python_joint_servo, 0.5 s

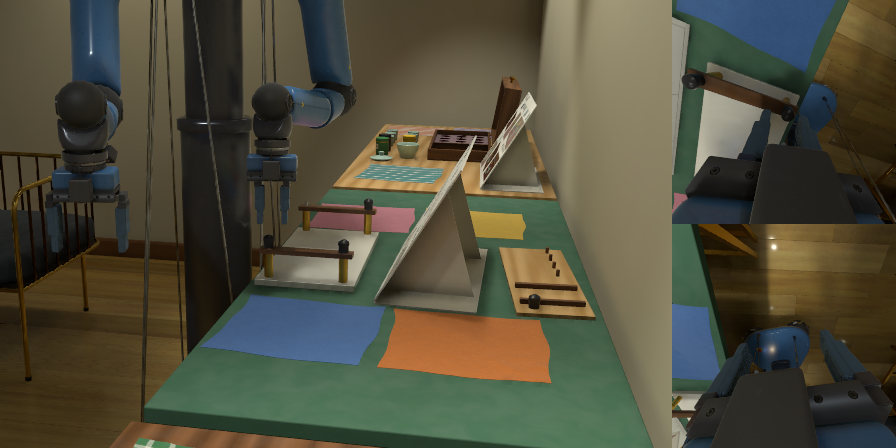R joints -9 16 89 0 -105 9, 527 -142 962, 0 0 -100, 0 -100 0, 94. L joints -24 -29 129 -2 -94 21, 262 144 938, 11 0 -99, -4 -100 0, 36. Torso joints 812. Base. Camera 1809 190 1338, -97 5 -26, 5 100 2
right.servo_j([-0.164, 0.284, 1.551, 0.000, -1.836, 0.164])
right.gripper.move(0.094)
left.servo_j([-0.423, -0.513, 2.257, -0.043, -1.647, 0.374])
left.gripper.move(0.036)
torso.move(0.812)
base.move(0.000, 0.000, 0.000)

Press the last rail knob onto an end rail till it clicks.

right.servo_j([-0.164, 0.285, 1.549, 0.000, -1.835, 0.164])
left.servo_j([-0.030, -0.466, 2.384, -0.074, -1.753, -0.029])
